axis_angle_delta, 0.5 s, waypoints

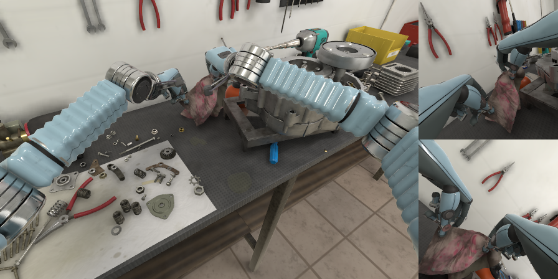R 710 -242 1057, 32 -15 -93, 95 7 31, 0, tips 17 83 125, 18 95 128, 6 70 80, -10 65 58, -22 62 51. L 703 -145 1011, -3 -41 -91, -93 34 -12, 0, tips 17 -81 126, 18 -96 128, 6 -64 78, -9 -55 92, -21 -61 53. Head -19 41. Camera 126 -27 1357, 71 -24 -66, -32 -95 0

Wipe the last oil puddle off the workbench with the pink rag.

right position: -4.5 1.8 -3.8; rotation: -0.25 0.97 0.08 7.4; thumb: 0.1 1.8 -0.8; index: 0.5 -2.4 -1.0; middle: 0.1 -0.1 -0.3; ring: 0.0 0.0 0.0; little: 0.1 0.0 0.0
left position: -3.7 -0.5 -6.1; rotation: 0.40 0.91 -0.03 16.6; thumb: 0.2 -2.1 -0.9; index: 0.5 2.3 -1.0; middle: 0.1 0.2 -0.7; ring: 0.1 0.7 -1.5; little: 0.0 0.0 0.0
